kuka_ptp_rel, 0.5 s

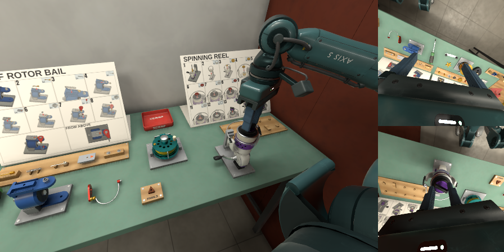R joints 134 82 -113 123 -74 104 -153, 328 -354 184, 0 0 -100, -26 97 0, 31. L joints -9 132 29 92 133 -102 21, 379 365 354, 0 0 -100, 0 100 0, 110. Torso joints 306. Base. Head -29 38. Camera 105 -42 446, 69 -38 -62, -48 -88 0

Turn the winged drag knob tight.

R: PTP_REL {A1 0.00, A2 -0.03, A3 -0.01, A4 0.01, A5 0.03, A6 0.00, A7 -0.06}
R: GRIP(0.0)
